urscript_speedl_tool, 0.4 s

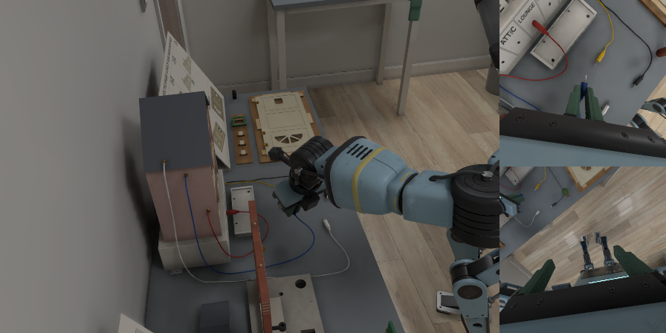R 324 347 961, 0 100 0, 27 0 96, 110. L 42 723 748, -19 93 32, 86 -1 52, 11. Camera 793, -5 62 78, 100 8 0

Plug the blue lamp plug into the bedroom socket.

speedl(in_tool([0.000, 0.000, 0.000, 0.00, 0.00, 0.00]), a=5) # right
rq_move(0) # right
speedl(in_tool([0.089, -0.015, 0.016, 0.25, 0.00, -0.64]), a=5) # left
rq_move(255) # left
